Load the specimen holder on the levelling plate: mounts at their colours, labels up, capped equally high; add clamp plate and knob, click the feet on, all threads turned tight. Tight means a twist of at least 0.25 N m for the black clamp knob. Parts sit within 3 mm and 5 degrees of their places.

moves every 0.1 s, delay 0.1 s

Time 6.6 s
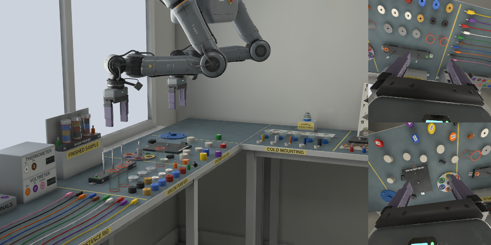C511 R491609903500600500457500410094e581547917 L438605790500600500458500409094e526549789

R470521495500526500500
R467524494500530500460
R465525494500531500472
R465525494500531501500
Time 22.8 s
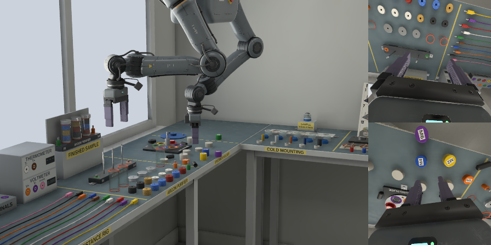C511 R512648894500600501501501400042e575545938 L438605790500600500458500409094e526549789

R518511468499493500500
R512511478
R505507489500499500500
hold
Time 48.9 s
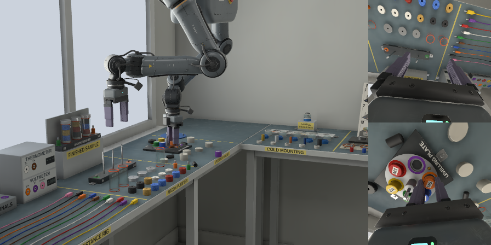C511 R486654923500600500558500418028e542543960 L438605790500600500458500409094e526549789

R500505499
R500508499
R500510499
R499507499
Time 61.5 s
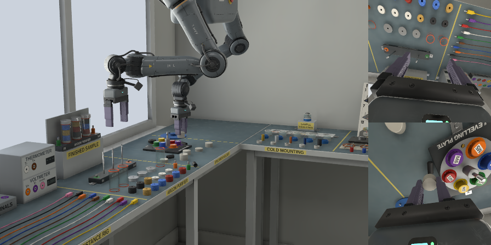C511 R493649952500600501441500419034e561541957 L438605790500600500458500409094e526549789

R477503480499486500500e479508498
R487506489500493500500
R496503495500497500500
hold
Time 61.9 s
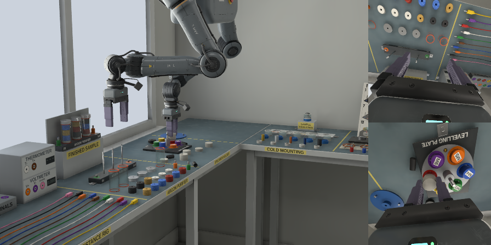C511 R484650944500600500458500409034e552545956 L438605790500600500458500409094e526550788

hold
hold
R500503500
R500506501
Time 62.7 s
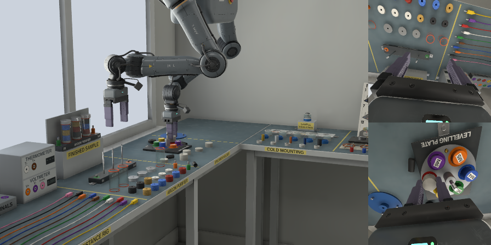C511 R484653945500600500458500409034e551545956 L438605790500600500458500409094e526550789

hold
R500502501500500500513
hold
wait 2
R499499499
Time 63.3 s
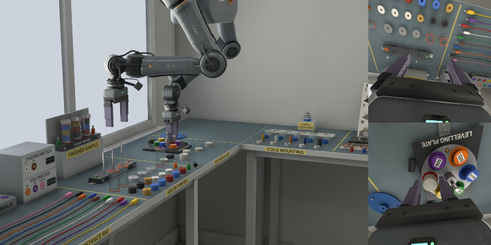C511 R484653945500600500458500409047e551546955 L438605790500600500458500409094e526550789

hold
R500492500
R500478500
R504469498500499500500
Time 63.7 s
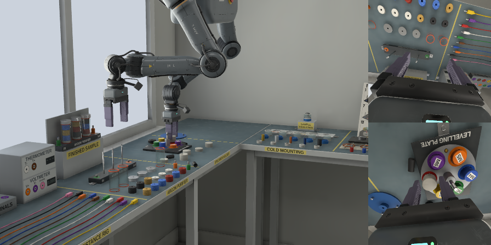C511 R484650945500600500458500409047e553545956 L438605790500600500458500409094e526550789

R511468493500496500500
R520481485500491500500
R530502478500484500500
R538517473500480499500
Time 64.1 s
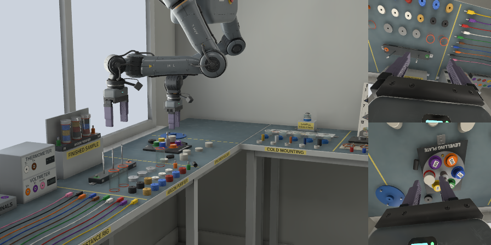C511 R488640942499600500464500407047e558541959 L437605790500600500458500409094e526550789

R539521472500481499500
R536522472500482500500
R536523473500481501500
R532521476500484500500
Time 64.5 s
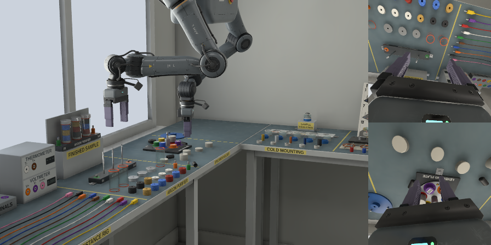C511 R505648929500600500493500400047e566538959 L438605790500600500458500409094e526550789

R523518483500490500500
R513513491
R506506496
R501501500500500500500
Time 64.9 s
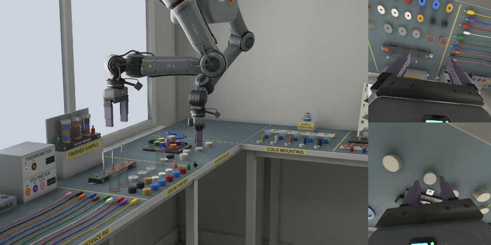C511 R516656922500600500510500400047e568538958 L438605790500600500458500409094e526550789

R499500500
hold
hold
R499507500
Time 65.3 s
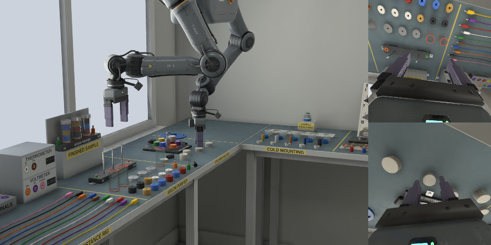C511 R516657921500600500510500400047e568538958 L438605790500600500458500409094e526550789

R499513500
R499513500
R500510501
R500505501
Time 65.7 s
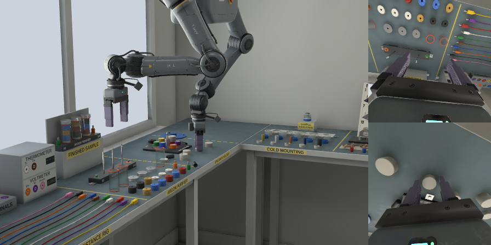C511 R516661922500600500510500400047e566540956 L438605790500600500458500409094e526550789

hold
R500500500
hold
R500500500500500500460
R500500500500500500460
R500500500500500500460
R500500500500500500460
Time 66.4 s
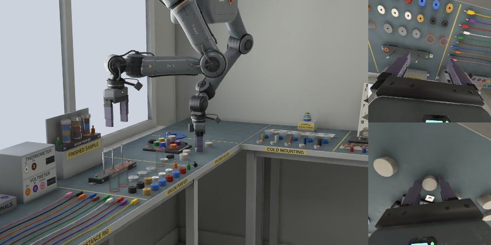C511 R516662922500600500509500400043e566541955 L438605790500600500458500409094e526550789

R500500500500500500490
R500500500500500500490
R498499501500499500490
R489492505500497500500e494497507
R479484511500495500500
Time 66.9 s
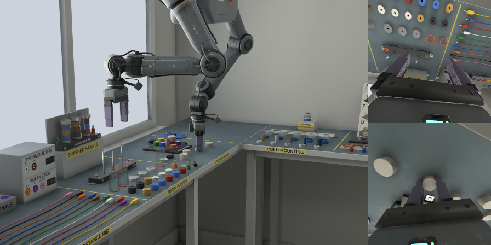C511 R515662922500600500510500401034e566541955 L438605790500600500458500409094e526550789

R470477516500493500500
R466474517500491500500
R463472518500491500500
R463472519500491499500
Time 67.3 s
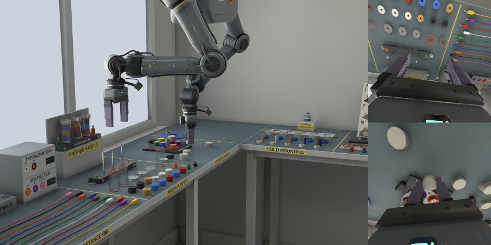C511 R501651929499600500522500403034e559539961 L438605790500600500458500409094e526549789

R463472518500491499500
R463473518500491500500
R462477519500489500500
R462485519500488500500
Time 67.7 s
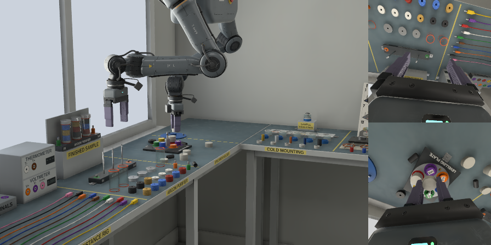C511 R487640936500600500534500406034e552539963 L438605790500600500458500409094e526549789

R468507515500486499500
R477528511500485499500
R487533506500489500500
R496527503500494501500
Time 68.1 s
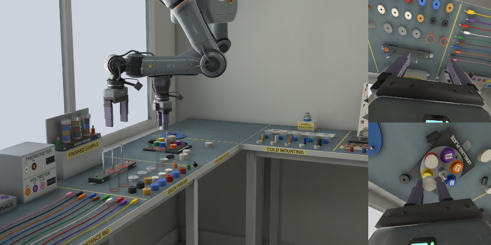C511 R473643943501600500553500415034e539542963 L437605790500600500458500409094e526549789

R500515501500497501500
R501505500
R500500500
hold
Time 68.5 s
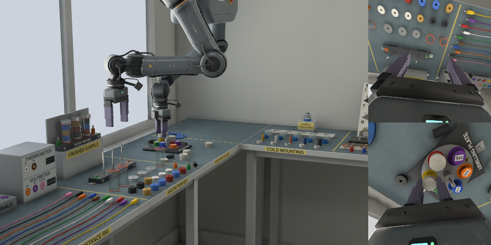C511 R472650944500600500558500419034e537543961 L438605790500600500458500409094e526549789

hold
hold
R499502500
R499505500
R499506499
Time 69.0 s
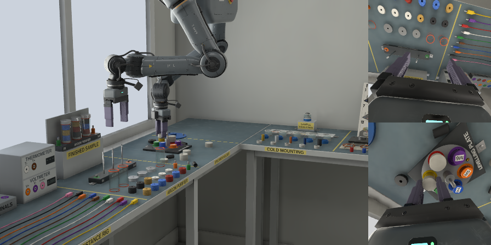C511 R471651944500600500558500419034e536543961 L438605790500600500458500409094e526549789

R500507499
R500505500
hold
hold
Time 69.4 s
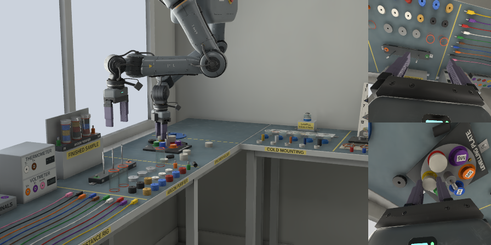C511 R471653943500600500558500419034e535544960 L438605790500600500458500409094e526549789

R500501500500500500513
hold
hold
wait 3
R501497501
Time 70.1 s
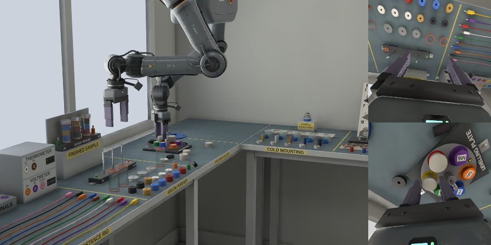C511 R471653943500600500558500419047e535544960 L438605790500600500458500409094e526549789

R500485501500501500500
R501471499500503500500
R505463493500513500500e513493508
R512463486500524500500
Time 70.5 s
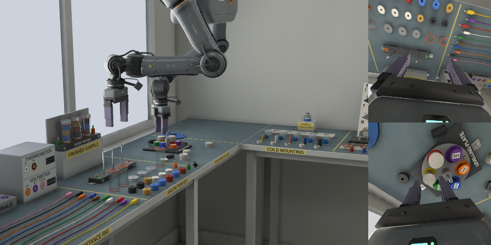C511 R472644943500600500554500416047e538542962 L437605790500600500458500409094e526549789

R520478475500529500500
R527497466500529499500
R529510461500526499500
R529517462500523500500
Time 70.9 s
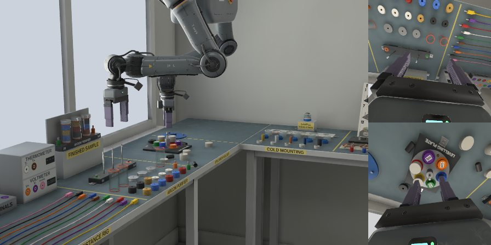C511 R481637931500600500515500401047e547543960 L438605790500600500458500409094e526549789

R530519463500522500500
R530520463500522500500
R528521464500523501500
R526522467500524501500
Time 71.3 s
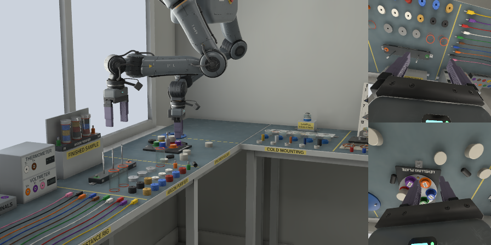C511 R494646915500600500480500402047e558546952 L438605790500600500458500409094e526549789

R519522475500518500500
R511520485500509500500
R504511494
hold
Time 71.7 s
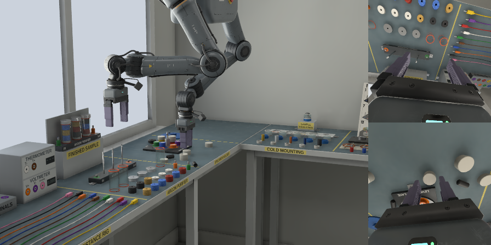C511 R501655905500600500459500409047e562548945 L438605790500600500458500409094e526549789

R500500501500500500500
hold
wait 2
R500507500e495501502
R500513501
